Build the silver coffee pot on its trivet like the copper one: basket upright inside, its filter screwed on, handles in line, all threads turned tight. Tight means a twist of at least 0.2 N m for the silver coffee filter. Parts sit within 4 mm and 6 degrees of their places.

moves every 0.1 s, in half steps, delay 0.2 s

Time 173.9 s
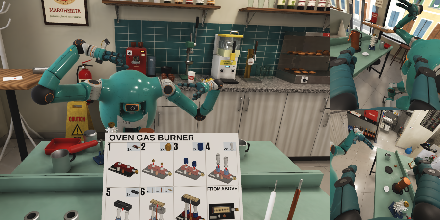C520 R451542531595530487500459409126t500425646i512574647m488574647e362576496 L537581559415507449448477583126t500575645i512426647m488426647e570642621

hold
R499494502e487492507 L500494500
R498482503e469476519 L499482502e496490482
R498466503498500499500e458458530 L498466503498500499500e493480471
R498454503e459448532 L499452502e495466472
R499444506498500499500e465438533 L499442502498500499500e499454477
R500448504e473446528 L499450502e495456484
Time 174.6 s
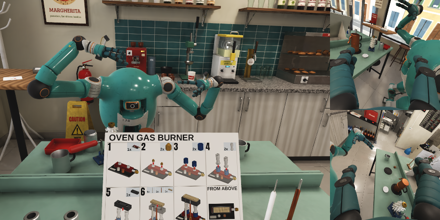C520 R450536531595529487500459409126t500425646i512574647m488574647e357570500 L536576559415506448448478583126t500575645i512426647m488426647e569640618

R499456502498500499500e477456524 L499458502e490460490
R499458502e479458525 L499458502500500500500e489458491
R499456502e480454528 L499456502498500499500e490456494
R499460502e480458528 L499460502e489458496
R500464500e482462529 L500464500e486460497
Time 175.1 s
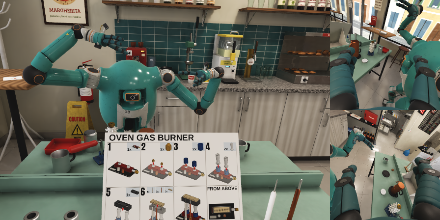C520 R450522533595529486500457410126t500425646i512574647m488574647e349556508 L536562560415506448448479583126t500575645i512426647m488426647e568628613

R501466498e481464530 L501466498e485460498
R501472494502500501500e483470531 L502474497503500499500e482462504
R504486489503500502500e483482531 L501486494504500500500e477470508
R505502487e487496520 L502502492504500500500
R504508489
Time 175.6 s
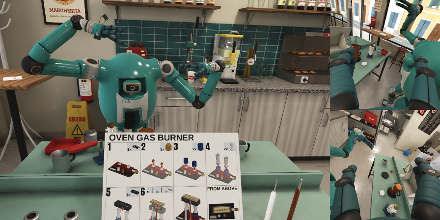C520 R450513532595529487500458409126t500425646i512574647m488574647e344545516 L536552560414506449449479583126t500575645i512426647m488426647e564616612

R501506494502502501500 L501504498502498501500
hold
R499494506
hold
L500498500 B500502499
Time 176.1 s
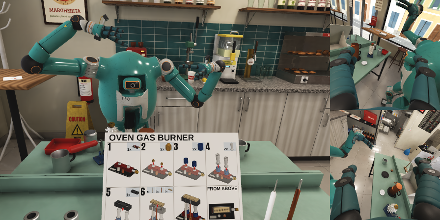C520 R451514530594530487500459409126t500425646i512574647m488574647e342545518 L537553559415507448448477582126t500575645i512426647m488426647e562615614

B501505496
B503509494
B504513492
B504517490
B505520487
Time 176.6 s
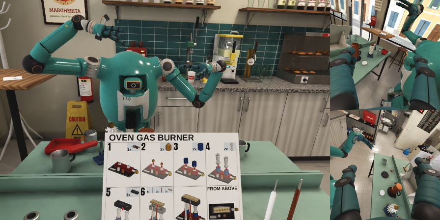C520 R452514531594530485499459409126t500425646i512574647m488574647e344545520 L539553558414507449449477583126t500575645i512426647m488426647e564615612

B506522485
B507525484
B508528482
B509530481
B509532479
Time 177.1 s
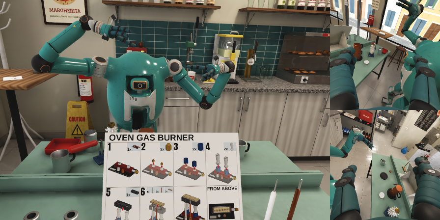C520 R461514531593530480494459409126t500425646i512574647m488574647e351545525 L548553553411507454454477586126t500575645i512426647m488426647e576615607

B509534478
B510535477
B510536476
B511538475
B511538476
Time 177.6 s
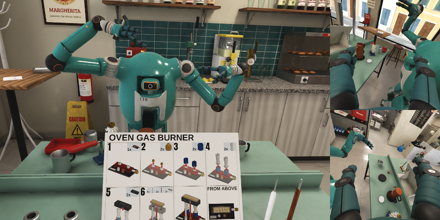C520 R473514531591530472486459410126t500425646i512574647m488574647e363545534 L563553545408507462461477589126t500575645i512426647m488426647e594615597

B511538476
B510537476
B510537475
B510536476
R500500500 B510535477
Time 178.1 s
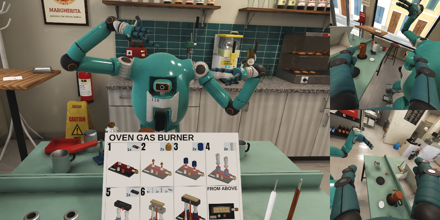C520 R488514528588530464478459411126t500425646i512574647m488574647e378545542 L578553535405507471470477593126t500575645i512426647m488426647e614615583

B510533479
B509531480
B508530481
B507527482
B507524484
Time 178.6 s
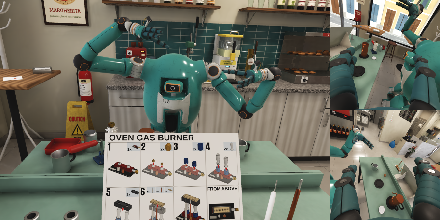C520 R500514525585530456470459414126t500425646i512574647m488574647e393545549 L591553524402507479478477595126t500575645i512426647m488426647e631615569

B506521486
B505518488
B504515490
B503512492
B502509495
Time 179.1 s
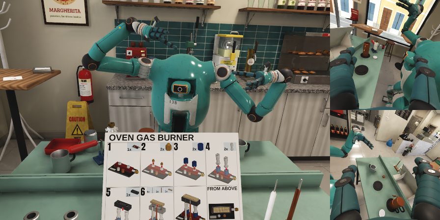C520 R508514523582530452465459415126t500425646i512574647m488574647e403545552 L598553516401507484483477596126t500575645i512426647m488426647e642615558

B501505497
hold
hold
hold
hold
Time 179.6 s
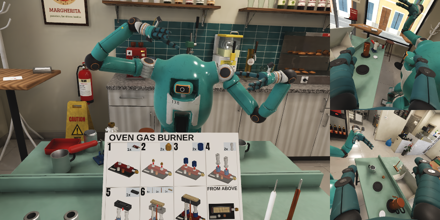C520 R510514522582530451464459416126t500425646i512574647m488574647e406545553 L600553515401507486485477596126t500575645i512426647m488426647e645615555

hold
R494506494504502500500t500506500i500494500m500494500
R483514489511506501500t500512500i500488500m500488500
R469524478520510502500t500511500i500489500m500489500
R457534470527516501500t500509499i500490499m500490499
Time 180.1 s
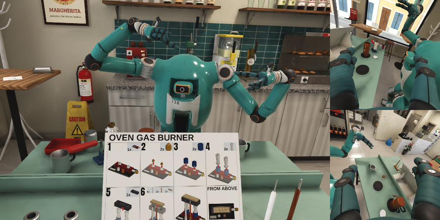C520 R509515522581531450463461415124t500429646i512570647m488570647e405545554 L600553515401507486485477596126t500575645i512426647m488426647e645615555

R452540467529518502500t500507500i500489500m500489500
R451542464530520503500t500506500i500489500m500489500
R450542463530522503500t500506500i500495500m500495500
R450542463529524502500t500507500i500496500m500496500
R450542463529524502500i500501500m500501500
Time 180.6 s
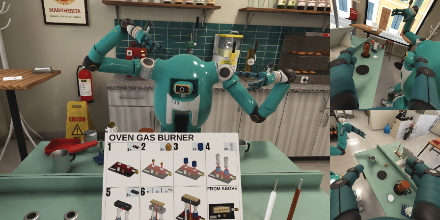C520 R496525513572546448450483415093t500443646i512552647m488552647e402548561 L600553515401507486485477596126t500575645i512426647m488426647e645615555

R450544463529524502500t500503501i500493500m500493500
R451544464529526502500t500499500i500497500m500497500
R450542463526528503500t500500499i500499500m500499500
R450542463524528502500t500513499i500492500m500492500
R450544463524528502500t500503500i500501500m500501500
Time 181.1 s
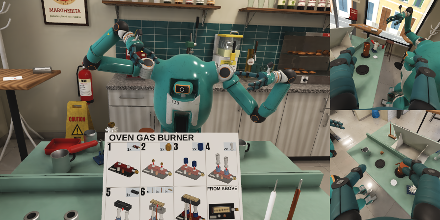C520 R482538503559561447431504427083t500447646i512548647m488548647e399547567 L600553515401507486485477596126t500575645i512426647m488426647e645615555

R450542463524528502500t500506500i500496500m500496500
R450542463523530504500t500496500i500504500m500504500
R451542464521530503500
R451542461520532502500
R451544461519532503500
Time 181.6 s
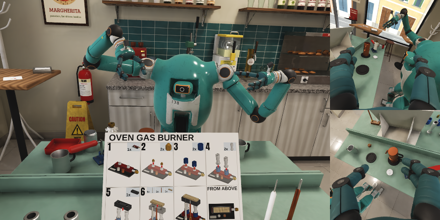C520 R468550493543574449414517451076t500453646i512546647m488546647e399546569 L600553515401507486485477596126t500575645i512426647m488426647e645615555

R450544463519532503500
R450544463517534503500
R451542464516534504500
R451544464516534504500
R451542461513534505500
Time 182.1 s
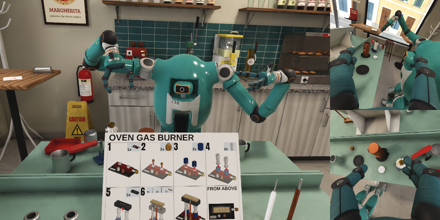C520 R453562483526584452404521483080t500451646i512548647m488548647e399547566 L600553515401507486484477596126t500575645i512426647m488426647e645615555

R451544461511536504500
R450544463511536504500
R451544464509536505500
R451544461508536507500
R450544463508536507500
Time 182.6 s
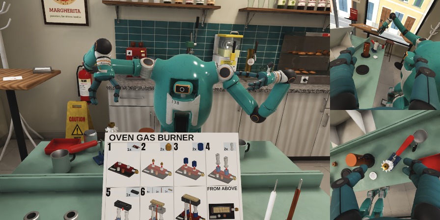C520 R439575473508590458403517518080t500451646i512548647m488548647e402550559 L600553515401507486484477596126t500575645i512426647m488426647e645615555

R450544463508536507500
R451544461506536506500
R452544462503536506500
R451544464502536508500
R450544463502536508500
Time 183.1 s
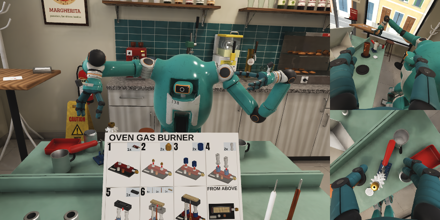C520 R425587463489593465415509551080t500451646i512548647m488548647e406554551 L600553515401507486484477596126t500575645i512426647m488426647e645615555

R451544461501536510500
R451544461499536511500
R451544464497536510500
R453544465497536510500
R458538468497530510500
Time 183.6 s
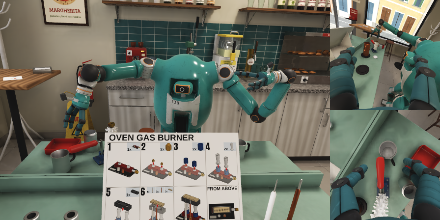C520 R410600453470592474437502577080t500451646i512548647m488548647e413559542 L600553515401507486484477596126t500575645i512426647m488426647e645615555

R468530475498522508500
R482514488498512503500
R496504495499504502500
hold
hold
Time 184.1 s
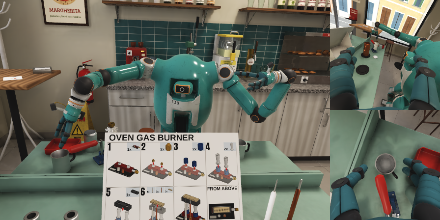C520 R401607447460589480455500589080t500451646i512548647m488548647e421562533 L600553515401507486485477596126t500575645i512426647m488426647e645615555

hold
hold
hold
R502510501
R503522502
R500538500
